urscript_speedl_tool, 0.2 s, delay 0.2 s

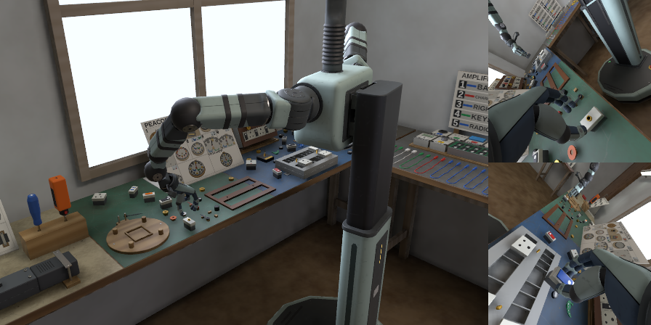R 246 651 1829, -1 100 -1, -88 -2 -47, 17, tips 12 24 104, 20 53 106, 6 54 105, -8 36 47. L -209 732 1282, 1 100 0, -74 0 -68, 35, tips 12 -16 104, 20 -63 105, 5 -63 105, -8 -34 56. Base. Camera 800, -1 40 92, 100 2 0

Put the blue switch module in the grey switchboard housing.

speedl(in_tool([0.011, -0.038, 0.055, 0.00, 0.01, -0.21]), a=5) # right
rq_move(251) # right
set_thumb([0.000, 0.000, 0.000]) # right
set_index([0.000, 0.000, 0.000]) # right
set_middle([0.000, 0.000, 0.000]) # right
set_ring([0.000, 0.000, 0.000]) # right
speedl(in_tool([0.000, -0.003, -0.001, 0.00, 0.00, 0.00]), a=5) # left
rq_move(144) # left
set_thumb([0.000, 0.000, 0.000]) # left
set_index([0.000, 0.000, 0.000]) # left
set_middle([0.000, 0.000, 0.000]) # left
set_ring([0.000, 0.000, 0.000]) # left
set_base([0.000, 0.000, 0.00])
